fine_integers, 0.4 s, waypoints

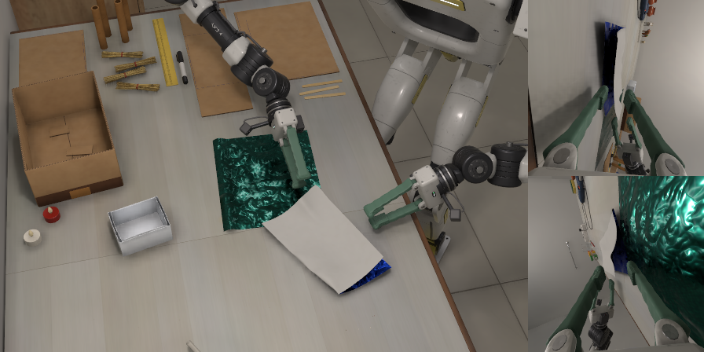R 526 -93 57, 59 70 -39, -23 -32 -92, 44. L 534 108 53, 75 -57 -32, 23 -24 94, 32. Camera 1562 523 1422, -55 -38 -75, -55 84 -3
52560,-9329,5697,-18952,6604,-4751,4445,53370,10758,5333,17755,8230,6553,3246

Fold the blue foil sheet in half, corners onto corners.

52603,-9361,5411,-18726,7114,-4716,4445,53524,10537,4715,17493,9143,6459,3245
